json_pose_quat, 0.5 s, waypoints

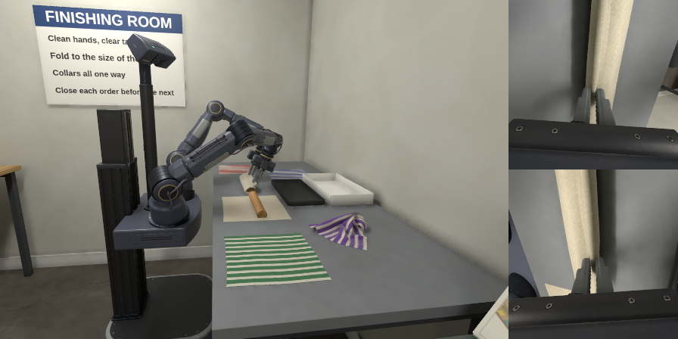R 445 79 45, -39 0 -92, 92 0 -39, 7. L 444 240 43, -40 0 -92, -92 0 40, 7. Base. Camera 246 -1209 401, 14 96 -22, 99 -14 1
{"right": {"position": [0.445, 0.079, 0.045], "rotation": [0.140, -0.692, -0.694, 0.143], "gripper": 0.007}, "left": {"position": [0.444, 0.240, 0.043], "rotation": [0.145, 0.694, -0.691, -0.142], "gripper": 0.007}, "base": [0.000, 0.000, 0.000]}

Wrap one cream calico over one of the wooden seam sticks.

{"right": {"position": [0.450, 0.079, 0.041], "rotation": [0.148, -0.690, -0.692, 0.153], "gripper": 0.008}, "left": {"position": [0.449, 0.241, 0.040], "rotation": [0.155, 0.692, -0.689, -0.151]}}
